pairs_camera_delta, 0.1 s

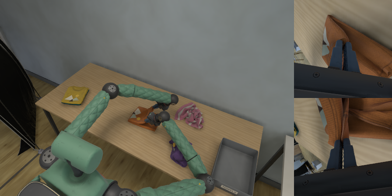R -2 184 1591, -61 22 76, 64 70 31, 5. L 64 78 1701, -68 32 66, 61 75 27, 5. Base. Camera 1332, 1 -72 -70

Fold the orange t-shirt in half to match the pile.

R: position x=+19 y=+26 z=+11 rotation rx=+1.3 ry=-1.6 rz=+1.8 grip=+2 | L: position x=+17 y=+25 z=+11 rotation rx=+1.7 ry=-1.7 rz=+2.1 grip=+2 | base forward=+0 left=+0 turn_left=+0.0
